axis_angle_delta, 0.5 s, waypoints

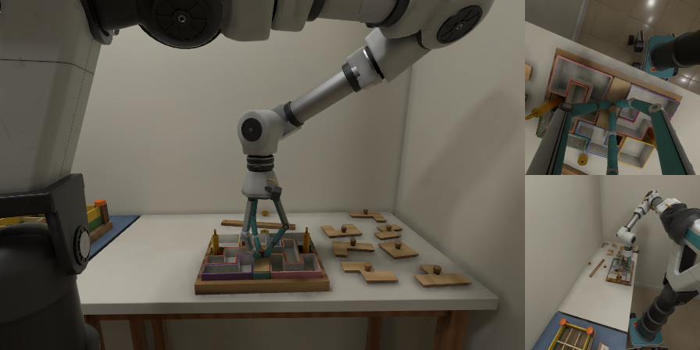R 190 -356 58, -1 1 -100, 43 90 0, 8, tips 0 -10 199, 9 5 199, -10 6 198. Base. Camera -336 -196 382, 93 -29 -24, -30 -95 -1

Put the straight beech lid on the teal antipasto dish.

position: 0.0 0.0 0.0; gripper: 2.0; thumb: 0.0 -0.7 0.0; index: 0.6 0.4 0.0; middle: -0.6 0.4 0.0
base: 0.0 0.0 0.0
